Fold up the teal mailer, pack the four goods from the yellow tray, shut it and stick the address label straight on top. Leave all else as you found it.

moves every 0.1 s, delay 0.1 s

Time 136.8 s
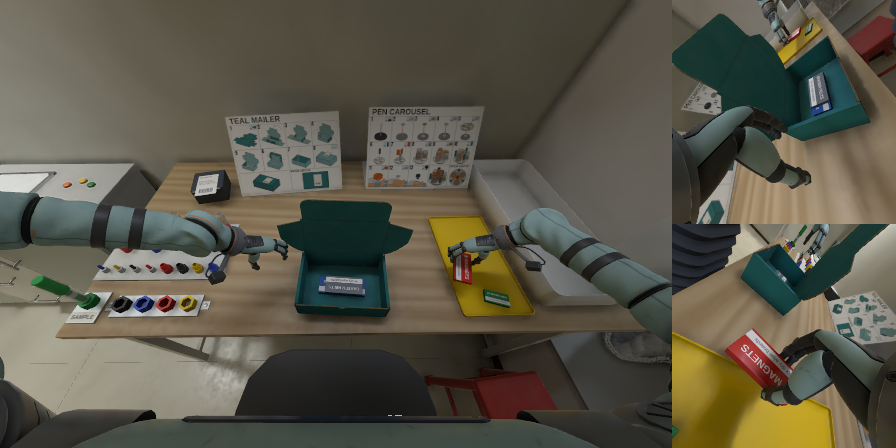C552 R593648328501600500403501525042t513512605i518567605m503566605e626584257 L458634321500600503411501455060t513497605i518425605m503424606e383547285 E500549

R452490483500493501500
R450494482500493501500
R449495483500494501500
R447495485500495501500
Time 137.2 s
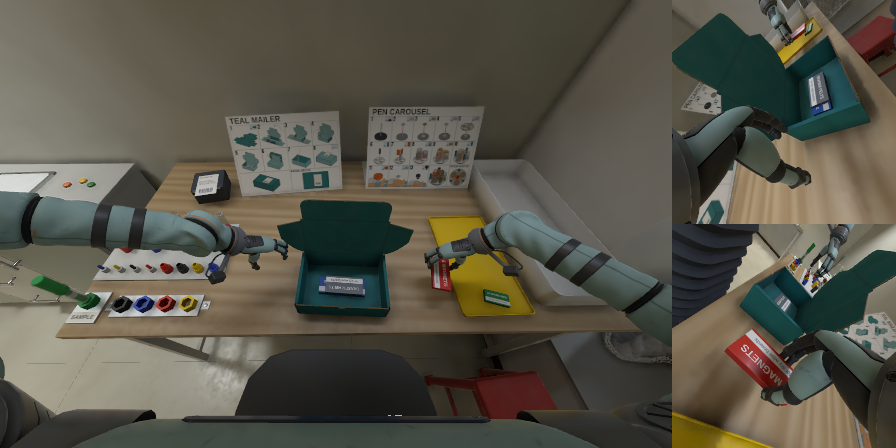C552 R575644322501600500401501517042t513512605i518567605m503566605e626583256 L458634321500600503411501455060t513497605i518425605m503424606e384547285 E500549

R448495487499495501500
R447495491499496501500
R447496494500497501500
R447496496
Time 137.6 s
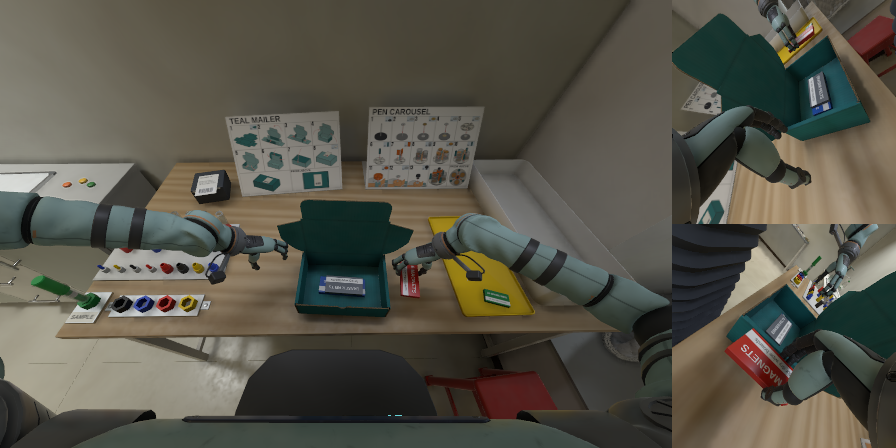C552 R551643317500600499401500510042t513512605i518567605m503566605e621587263 L458634321500600503411501455060t513497605i518425605m503424606e384547285 E500549

R448497498500498500500
R448498502500498500500
R448499505500498500500t502518497i499490499
R448500508500498501500
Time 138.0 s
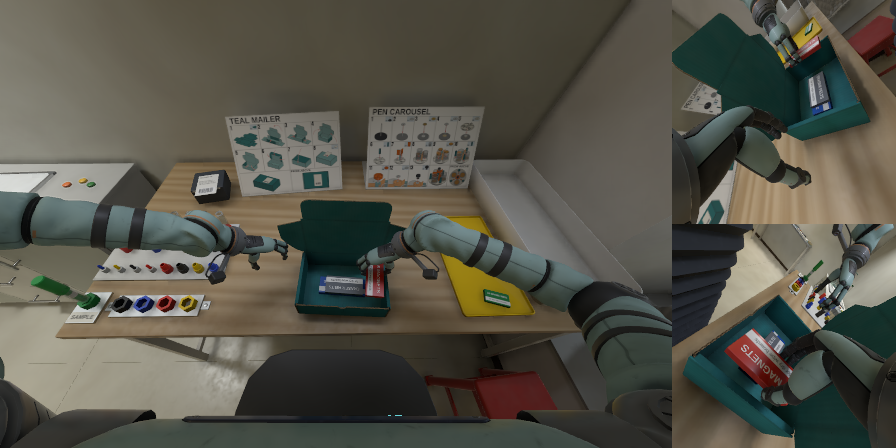C552 R528642317500600499400500507042t513512605i518567605m503566605e609594275 L458634321500600503411501455060t513497605i518425605m503424606e384547285 E500549

R452504509501498501500
R468517505
R486528501
R496526499
